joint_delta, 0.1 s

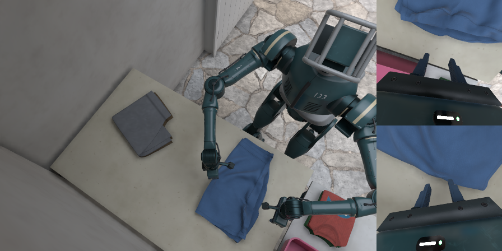R joints 80 13 -91 59 -89 78 -95, 560 -47 107, -5 14 -99, 64 76 8, 43. L joints 88 53 -98 95 -92 74 -26, 501 268 140, 8 -7 -99, -92 -39 -4, 49. Torso joints 435. Base. Camera 835 157 1498, -23 -31 -92, -75 66 -4

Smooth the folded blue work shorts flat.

R498514508516502488595503 L500500500500500500500500 B500500500
